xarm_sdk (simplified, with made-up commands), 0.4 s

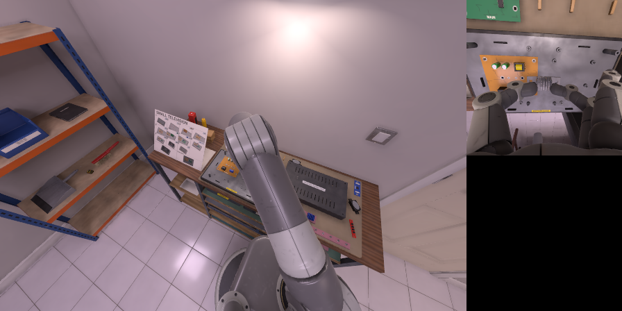R 524 395 970, 3 -6 -100, 1 -100 6, 22, tips 0 -24 158, 30 113 167, 0 21 161, -30 111 167. Base. Head 28 52. Camera 7 192 1742, 54 29 -79, 47 -88 0
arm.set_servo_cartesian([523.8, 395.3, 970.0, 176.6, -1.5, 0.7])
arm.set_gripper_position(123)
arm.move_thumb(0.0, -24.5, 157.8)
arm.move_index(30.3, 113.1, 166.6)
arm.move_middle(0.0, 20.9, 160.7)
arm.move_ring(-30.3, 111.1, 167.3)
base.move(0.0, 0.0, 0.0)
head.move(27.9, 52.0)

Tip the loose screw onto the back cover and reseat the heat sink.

arm.set_servo_cartesian([507.0, 464.4, 944.1, 180.5, -1.6, 0.6])
arm.set_gripper_position(41)
arm.move_thumb(0.0, -22.4, 156.8)
arm.move_index(30.3, 117.1, 162.7)
arm.move_middle(0.0, 17.0, 158.8)
arm.move_ring(-30.3, 110.8, 167.5)
base.move(-0.1, 0.0, 0.0)
head.move(27.8, 51.9)
